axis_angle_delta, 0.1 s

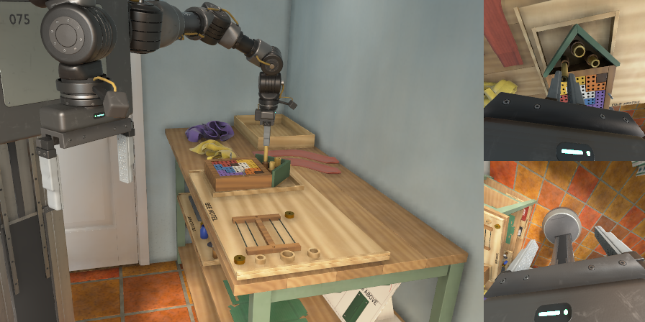R 367 -122 347, 0 0 -100, 0 -100 0, 110. L 111 809 150, 0 0 -100, 45 -89 0, 13. Base. Camera 858 -491 593, -52 79 -33, 83 56 3

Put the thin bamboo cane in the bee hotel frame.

right position: 0.0 0.0 0.0
left position: 0.1 0.0 -0.3; gripper: 0.0
base: 0.0 0.0 0.0
